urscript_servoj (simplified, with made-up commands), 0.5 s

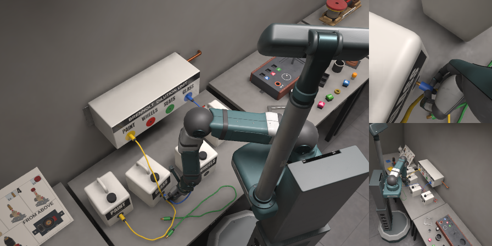R joints -71 74 110 -23 144, 204 440 41, -10 80 -59, 31 -54 -78, 3, tips 20 34 107, 18 58 108, 6 45 63. Torso joints 824. Base. Camera -454 564 1469, 58 -18 -79, -30 -95 0
servoj([-1.2386, 1.2850, 1.9224, -0.4065, 2.5137])
rq_move(248)
set_thumb([0.020, 0.034, 0.107])
set_index([0.018, 0.058, 0.108])
set_middle([0.006, 0.045, 0.063])
set_torso([0.824])
set_base([0.000, 0.000, 0.0000])

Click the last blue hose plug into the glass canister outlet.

servoj([-1.2532, 1.2948, 1.9475, -0.4381, 2.5108])
rq_move(255)
set_thumb([0.021, 0.056, 0.092])
set_index([0.023, 0.037, 0.093])
set_middle([0.006, 0.044, 0.063])
